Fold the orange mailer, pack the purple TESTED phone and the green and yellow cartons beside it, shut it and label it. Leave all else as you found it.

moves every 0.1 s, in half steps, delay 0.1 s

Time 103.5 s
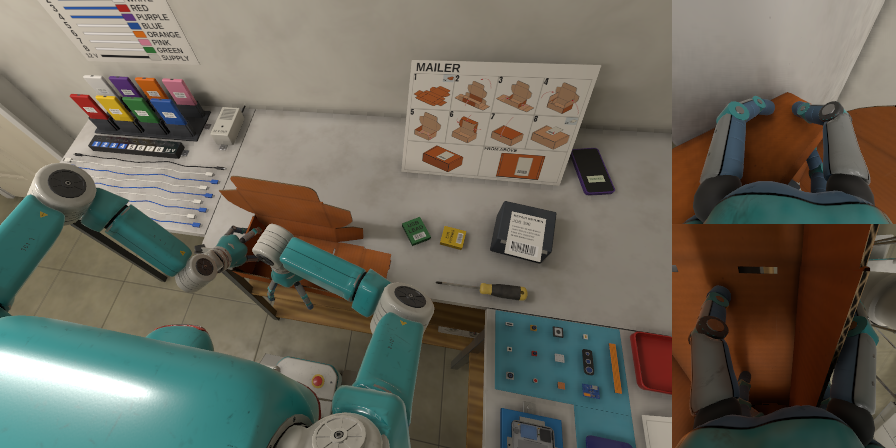C561 R446719331500600498414499449126t500426623i573500623m500573623r427500623e507667293 L414714361531564570437458566041t500520623i522500623m500465624r473500623e354627345

Lt500495500i494500500
Rt500511504 Lt500495500i499500500
Lt500495500
Rr504500502 Lt500497498i493500497m500506498r506500498
Lt500492495i485500493m500515496r514500495
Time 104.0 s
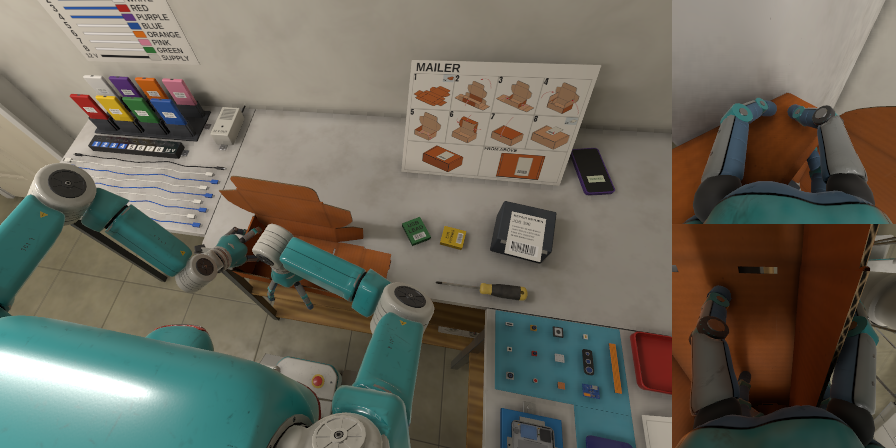C561 R446719331500600498414499449126t500426623i573500623m500573623r427500623e507667293 L414714361530564571437458565036t500515624i520500624m500465623r473500623e354627345

Lt500488492i478500489m500522493r521500491
Lt500488493m500520493
hold
Rt500512504 Lm500511496
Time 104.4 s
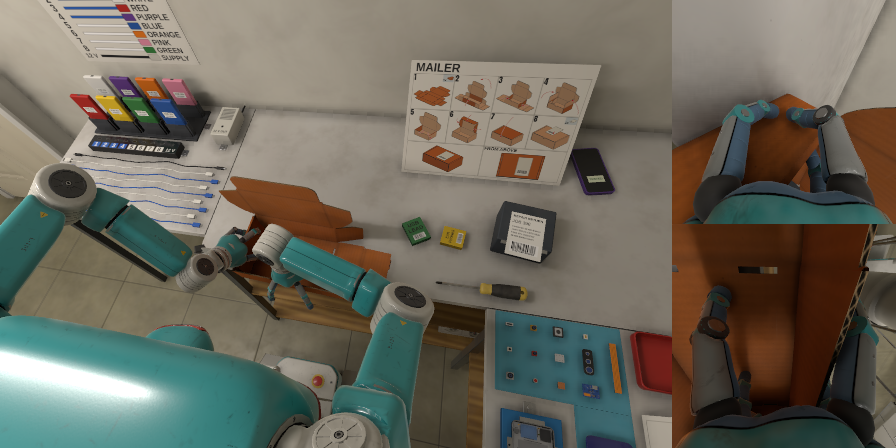C561 R446718331500600498414499449126t500426623i573500623m500573623r427500623e507667293 L414714361529564571437457565023t500513621i517500623m500476621r478500622e354627345

Lt500488493i478500487m500515494r520500490
Lt500481488i470500479m500524488r528500483
L508530494t500481487i469500478m500525487r529500482
Lt500481487i469500477m500523487
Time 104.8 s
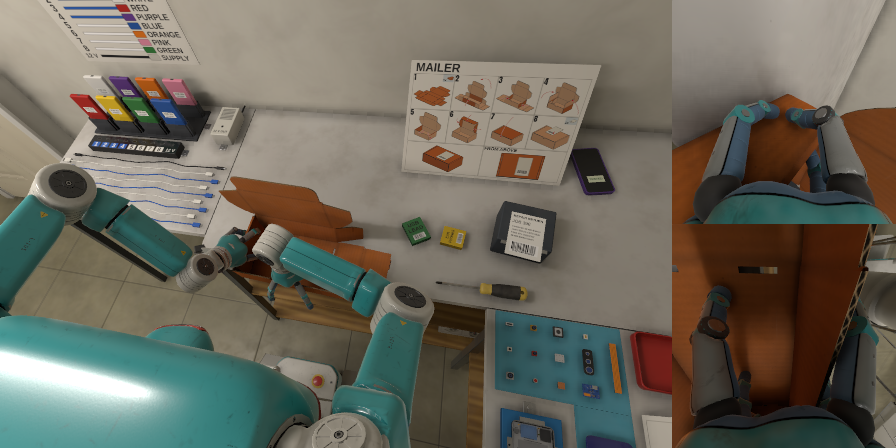C561 R446718331500600498414499449126t500426623i573500623m500573623r427500623e507667293 L414714361529564571437457565018t500511621i516500622m500480620r480500622e354627345

hold
Rr505500502
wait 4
Rt500513504
hold
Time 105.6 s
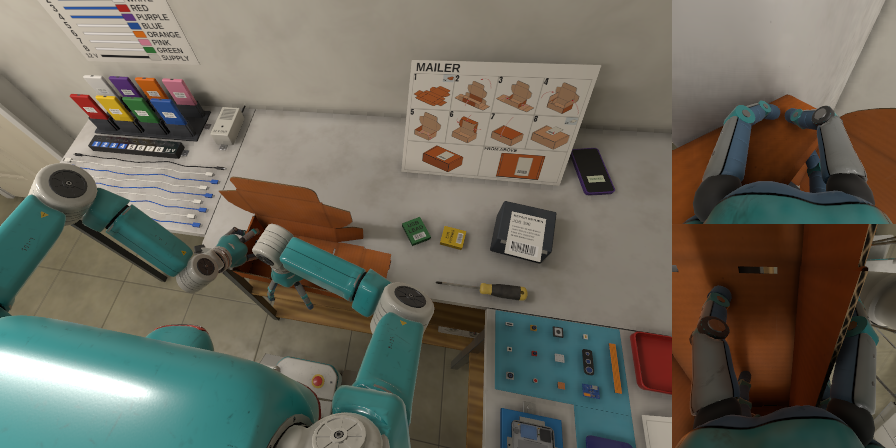C561 R446718331500600498414499449126t500426623i573500623m500573623r427500623e507667293 L414714361529564571437457565018t500511621i515500622m500480620r480500621e355627345

hold
Lt500486491i474500483m500516492r523500487
Lt500488493i478500486m500511494r519500490
L508532494t500490494i481500489m500508496r516500492
Lt500492495i483500490m500506497r514500493
Rr506500502 Li484500491m500505497r512500494
Lt500493496i485500492m500504498r511500495
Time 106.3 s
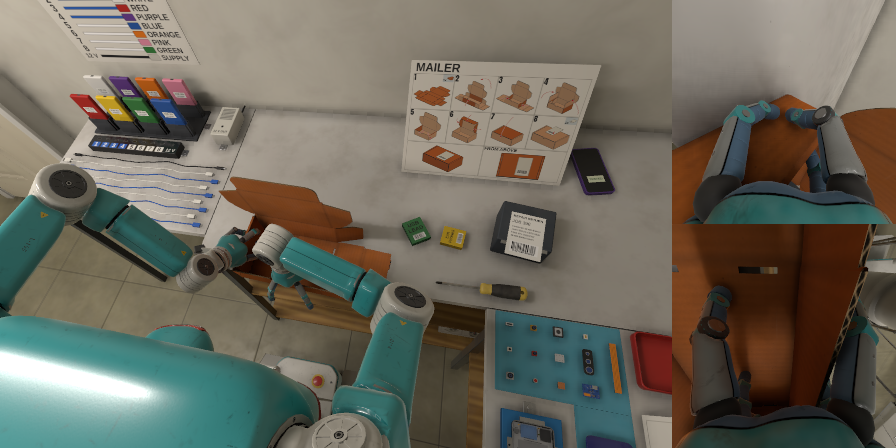C561 R446718331500600498414499449126t500426623i573500623m500573623r427500623e507667293 L414714361529564571437457565020t500512621i516500622m500478620r479500622e355627345

Lt500494497i486500493r511500495
Rt500513505r506500503 Li487500493m500503499r510500495
hold
Rt500514505 Lt500494497i488500494m500503499r509500496
hold
Rt500513504 Lm500503499
Rr506500502 Lt500495497
hold
Lt500492496i485500492m500506498r512500495
L508532494t500485491i475500484m500516492r523500488
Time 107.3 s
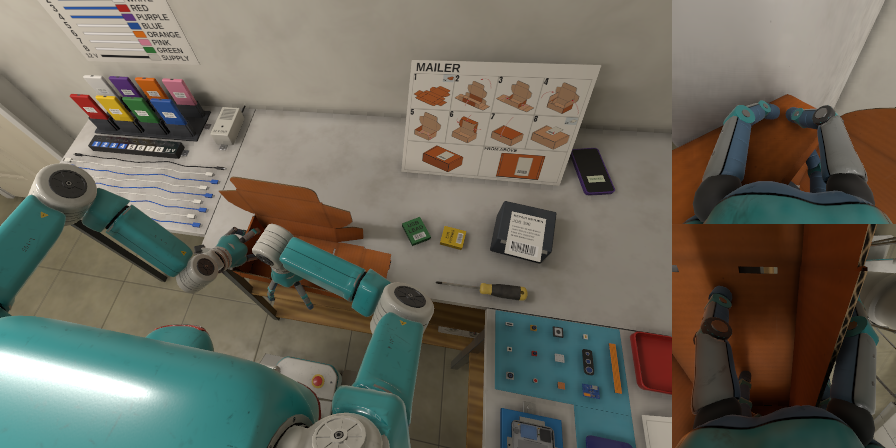C561 R446718331500600498414499449126t500427623i573500623m500573623r427500623e507667294 L414714361529564571437457565021t500512621i516500623m500478620r479500622e354627345

L508530494t500481487i470500478m500523487r528500482
Rt500512503 Li469500477r528500482
Rr507500502 L509528492m500519489
L508526494520496501500
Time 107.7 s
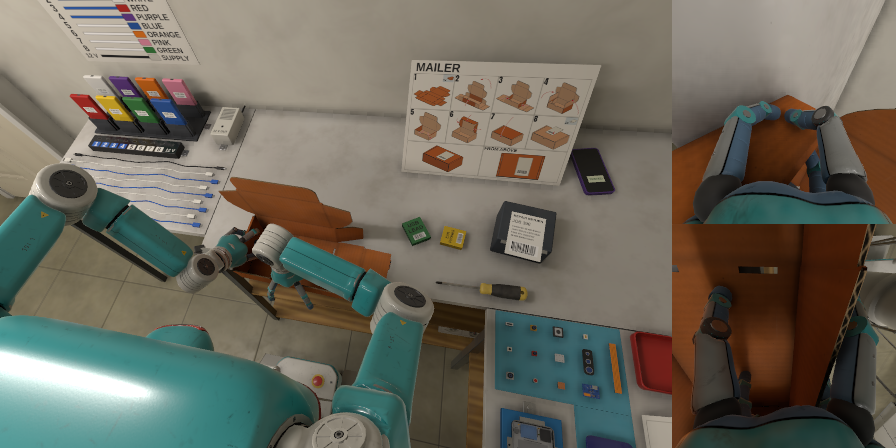C561 R446718331500600498414499449126t500427623i573500623m500573623r427500623e507667294 L414714361528565571437457564014t500510621i514500622m500483619r482500621e355627345

L508522494520496504500
Rr507500503 L507520495520496504500i471500478
L505516497520496504500
L505516497519496502500
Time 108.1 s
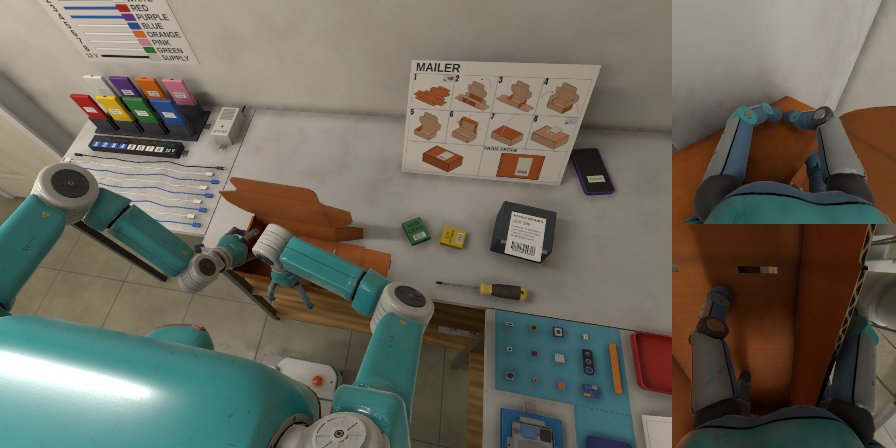C561 R446718331500600498414499449126t500426623i573500623m500573623r427500623e507667294 L413714361526564572439453564010t500509620i511500621m500485618r484500620e356626345

Rt500513504 L505514497519496502500
hold
hold
hold
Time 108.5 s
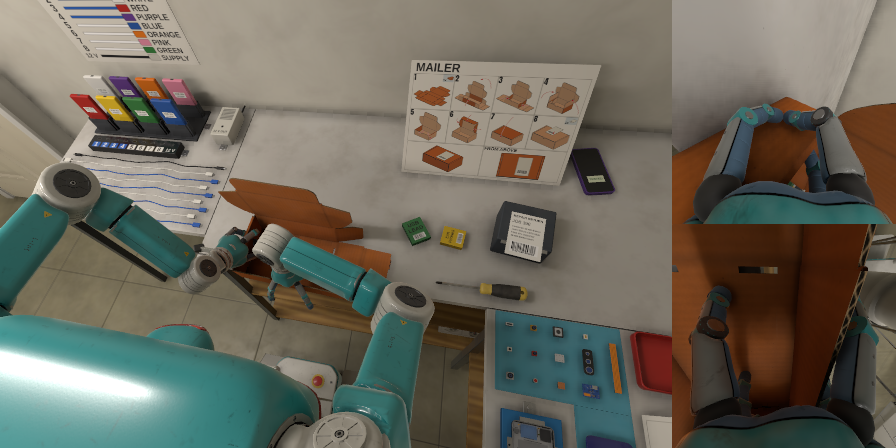C561 R446718331500600499414499449126t500427623i573500623m500573623r427500623e507667293 L413714361525564573440451563010t500509620i511500621m500485618r484500620e357626345

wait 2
L505518497t500487491i478500484m500511494r520500487
Rr508500503 L505522497t500489493i481500487m500508496r517500490
L505526494t500491494i482500488m500506497r515500491
L505528494515494497500i484500489m500505497r514500492
Rt500514505 L505532494514494496500t500492495i485500490m500504498r513500493
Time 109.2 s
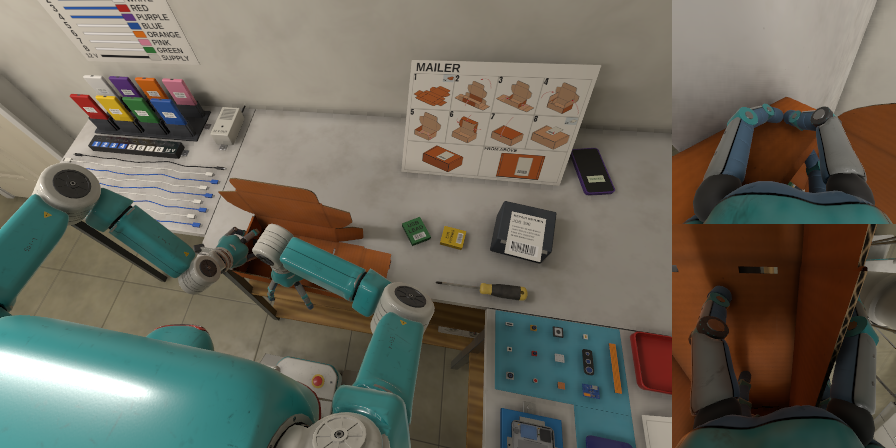C561 R446718331500600498414499449126t500427623i573500623m500573623r427500623e507667293 L413714361525564573440451563011t500509620i511500621m500484618r484500621e356627345

L505534491t500493495i486500491m500504498r512500493
L505534491m500503498
Lt500494496i487500492
Lr512500494
